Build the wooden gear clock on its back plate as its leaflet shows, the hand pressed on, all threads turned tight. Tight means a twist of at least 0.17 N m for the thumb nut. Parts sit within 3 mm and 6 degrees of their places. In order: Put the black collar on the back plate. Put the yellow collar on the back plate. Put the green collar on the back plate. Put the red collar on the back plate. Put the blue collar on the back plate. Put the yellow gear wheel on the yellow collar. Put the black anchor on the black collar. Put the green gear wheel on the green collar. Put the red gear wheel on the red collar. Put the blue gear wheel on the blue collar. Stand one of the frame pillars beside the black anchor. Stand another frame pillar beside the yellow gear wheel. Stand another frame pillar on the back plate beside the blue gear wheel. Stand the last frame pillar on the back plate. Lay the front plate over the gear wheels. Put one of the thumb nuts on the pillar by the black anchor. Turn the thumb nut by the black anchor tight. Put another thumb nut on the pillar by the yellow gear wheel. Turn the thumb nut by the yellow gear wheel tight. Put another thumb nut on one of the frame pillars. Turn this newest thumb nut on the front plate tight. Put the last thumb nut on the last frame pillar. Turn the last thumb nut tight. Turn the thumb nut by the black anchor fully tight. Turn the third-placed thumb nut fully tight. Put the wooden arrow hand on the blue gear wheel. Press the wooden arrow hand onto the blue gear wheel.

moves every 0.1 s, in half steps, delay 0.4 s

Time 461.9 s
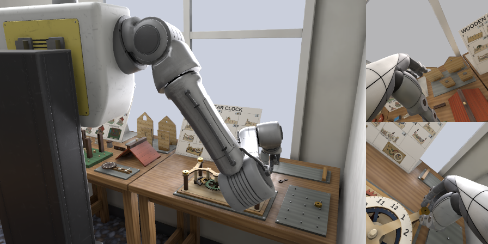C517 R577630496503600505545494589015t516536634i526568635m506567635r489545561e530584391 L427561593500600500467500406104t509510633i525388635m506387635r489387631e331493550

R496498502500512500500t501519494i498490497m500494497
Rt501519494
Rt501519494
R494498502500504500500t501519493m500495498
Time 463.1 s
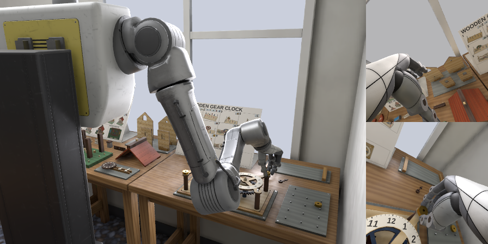C517 R578630496505600503582494558013t516536634i526569635m506561633r489546560e512595404 L427561592500600500467500406104t509510633i525388635m506387635r489387631e331493550

Rt501515495i498491498m500499500
Rt500505499i499497500m500501501
Rt500499500i499500500
Ri500501500m500502501
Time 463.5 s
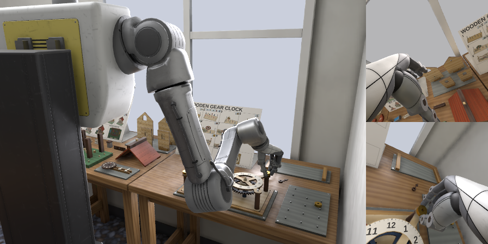C517 R578630495505600502585494552011t516536634i527570635m506558631r489546560e511596406 L427561592500600500467500406104t509510633i525388635m506387635r489387631e331493550

Rt500499499m500502500
Rt500499500i500501500m500503500
Rt500497500i500503500m500504500
Rt499493500i499505499m500509501r500499503
Rt499492500i499503499m501509502r500498506
Rt499492500i499501500m501508502r500497507
R490496508501498502500i499499500m500505502r500498507
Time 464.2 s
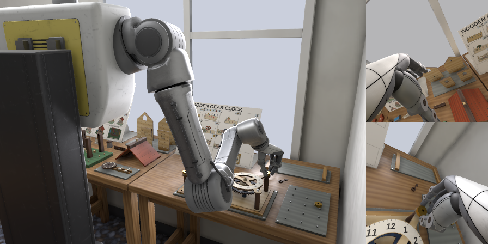C517 R578630495506600502585494552016t516534634i527572636m506562632r489546560e511596406 L427561592500600500467500406104t509510633i525388635m506387635r489387631e331493550

R492496508499482507500m500503501r500499505
R494496507496460510500i500499500r500500504
R497496503495426509500
R499494498497400503500t500501500
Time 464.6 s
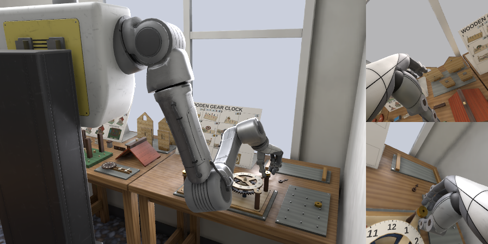C517 R578630496505600502585494552030t515526634i526574635m507571635r489543567e511596406 L427561593500600500467500406104t509510633i525388635m507387635r489387631e331493550

R501496493501386502500t500503500
R501496493502382504500e648376460
R502498495502380504500t500503500
R501496497501382502500e616392540
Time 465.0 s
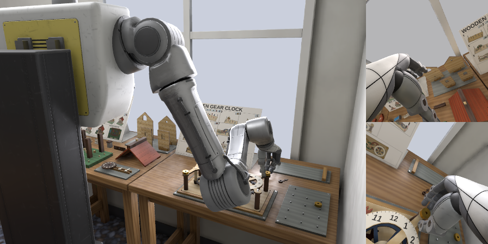C517 R577629497501600499552500585032t514525634i526574635m507573635r489543571e528587396 L426561593500600500467500406104t509510633i525388635m506387635r489387631e331493550

R502494499501382502500
R500492500502388504500
R500492500502428504500
R497494499502470504500
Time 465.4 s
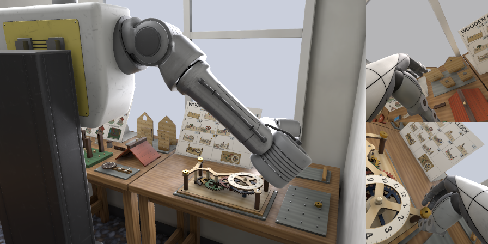C517 R578630496501600499472502596029t515528634i526573635m507573635r489543571e555563394 L427561592500600500467500406104t509510633i525388635m506387635r489387631e331493550

hold
hold
Rt500501500i500498500m500499500
Rt501504500i500495500m500496500
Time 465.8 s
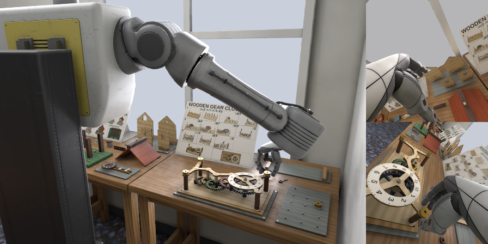C517 R578630497500600500428500569029t515528634i526573635m507573635r489543571e563556405 L427561593500600500467500406104t509510633i525388635m506387635r489387631e331493550

Ri500495500
Rt501504500i500495500m500495500
Rt501503500i500495500m500495500
Rt500503500i500497500m500495500
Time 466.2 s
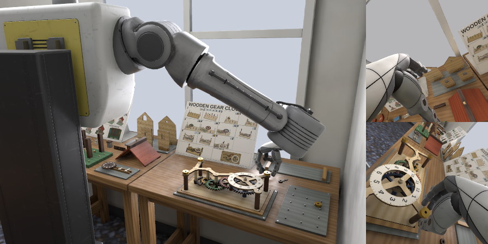C517 R578629497500600500427500569026t515529634i526572635m507572635r489543571e563557406 L427561593500600500467500406104t509510633i525388635m506387635r489387631e331493550

Rt500502499i499498499m500499499
Rt501509497i499495498m500496498r500500498
Rt501517495i498491497m499493496r500500497
Rt501518494i498490497m499491496r500500497
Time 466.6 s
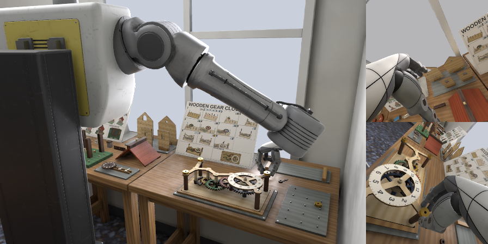C517 R578629497500600500428500569019t516533634i526567636m507568635r489543571e563557406 L427561593500600500467500406104t509510633i525388635m506387635r489387631e331493550

Rt501518495i498490497m499491496r500500497
R498498496501502502500t501517495i498489497r500500497
R498498496503506503500t501517495r500500497
R498498496504508505500t501517495r500500497
R498498496507508506500t501517494r500501497
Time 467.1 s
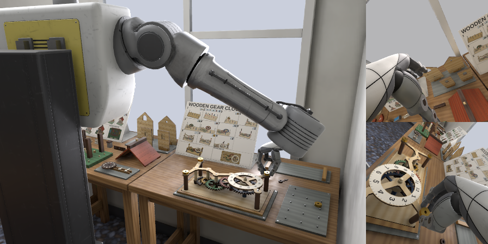C517 R578629497500600500427500569016t516535633i526567635m506567635r489543568e563557406 L427561593500600500467500406104t509510633i525388635m506387635r489387631e331493550

Rt501517494r500501497
Rt501517494r500501497
Rt500516494r500501498
Rt500516495i498489496
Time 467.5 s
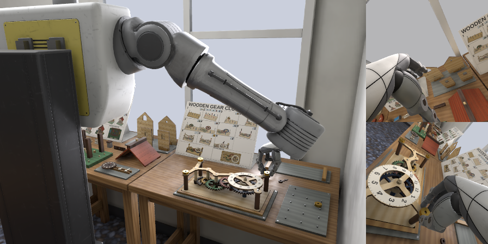C517 R578629497496600503431495572015t516535634i526567636m506567635r489544564e562557404 L427561593500600500467500406104t509510633i525388635m506387635r489387631e331493550

Rt501521493i498487496m500489496r500502499
Rt503532486i497481492m500483492
R497498497500504500500t503534485i496481492m500482492
R497498497500514500500t503535484i496480492m499481491
R497498497500526500500t503535484
R497498497500534500500t503535484
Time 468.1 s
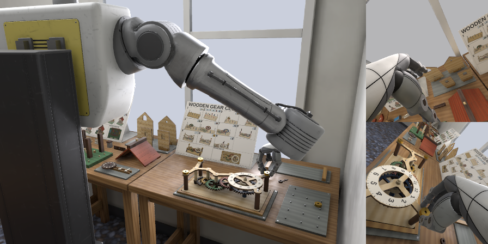C517 R578629497496600504431494572015t516535633i526566636m506567635r489546561e562558404 L427561593500600500467500406104t509510633i525388635m506387635r489387631e331493550

R497498497502534499500t503535484i495483493
R496498500502522499500t503535484
Rt503535484
Rt503535484
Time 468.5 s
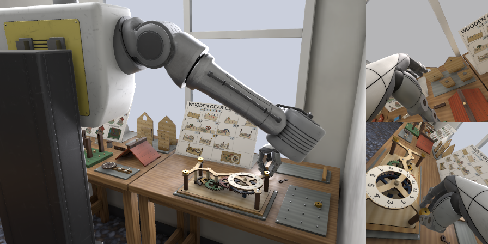C517 R578630496496600504443495582012t516536633i528563635m505566635r489547560e560558400 L427561593500600500467500406104t509510633i525388635m506387635r489387631e331493550

R497498499t503535484
R497498499500504500500t503535484
R497498499500514500500t502535484
R497498499500526500500t502535484i495482492
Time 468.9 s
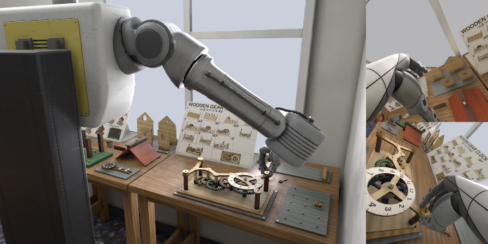C517 R578630496497600505450494587012t516536633i528564635m505566635r489547560e559559397 L427561593500600500467500406104t509510633i525388635m507387635r489387631e331493550

R497498499500534500500t502535484
R497498499500534500500t502535484
R497498499502522499500t502535484
Rt502535484
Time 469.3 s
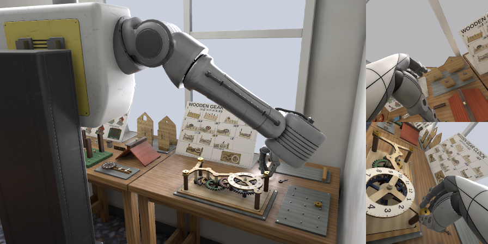C517 R578630496497600505458495591012t516536633i528564635m505566635r489547560e558559395 L427561593500600500467500406104t509510633i525388635m506387635r489387631e331493550

Rt502535484
Rt502535484
R497498499500504500500t502535484
R499498498500516500500t502535484
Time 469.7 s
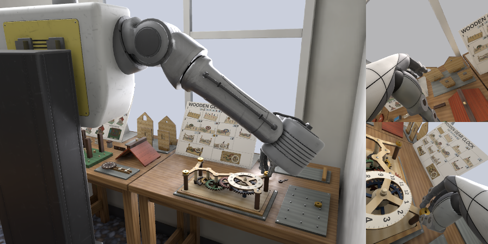C517 R578629496498600505473494596012t516536633i528563635m505566635r489547560e556561391 L427561593500600500467500406104t509510633i525388635m506387635r489387631e331493550

R499498498500528500500t502535484
R499498498500534500500t502535484
R499498498502534499500t501535484
R499498498502522499500t501535484
Rt501535484i494481492
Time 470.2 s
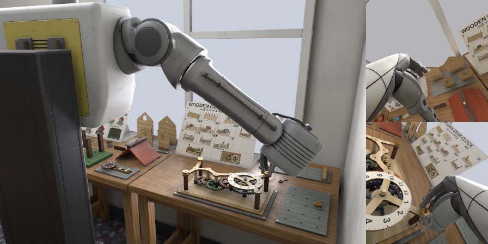C517 R578629496498600505482495598012t516536633i528564635m505566635r489547560e554562390 L427561593500600500467500406104t509510633i525388635m506387635r489387631e331493550

R500498500t501535484
Rt501535484
R500498500499504498500t501535484
R501498497499516498500t501535484
